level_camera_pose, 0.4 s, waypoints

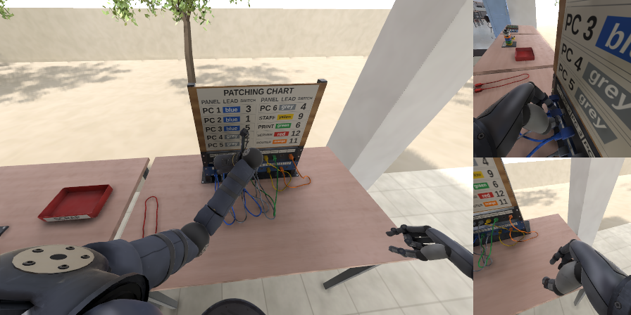R 446 476 174, -57 77 30, 47 0 88, 17, tips 15 24 124, 15 70 125, 6 43 74, -10 40 66, -21 39 60. L -63 503 528, -6 76 64, 100 0 9, 4, tips 16 -32 124, 16 -58 126, 7 -45 63, -10 -43 56, -22 -42 51. Base. Head 20 42. Camera 1471, 0 67 74, 100 0 0
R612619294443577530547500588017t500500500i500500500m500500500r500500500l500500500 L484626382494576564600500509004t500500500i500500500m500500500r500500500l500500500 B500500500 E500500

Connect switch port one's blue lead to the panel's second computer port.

Rm501499500 L485626384494576564600500509000t503486496i503515494l501501501
